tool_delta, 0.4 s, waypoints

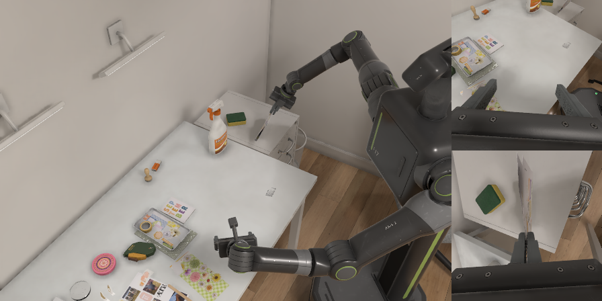R 196 1282 1579, -40 91 12, 86 42 -29, 2. L 0 1175 803, -10 64 76, 99 0 13, 100. Camera 1436, -1 70 72, 100 2 0

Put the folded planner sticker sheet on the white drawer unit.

R542500526504513524498 L499500499501500500500
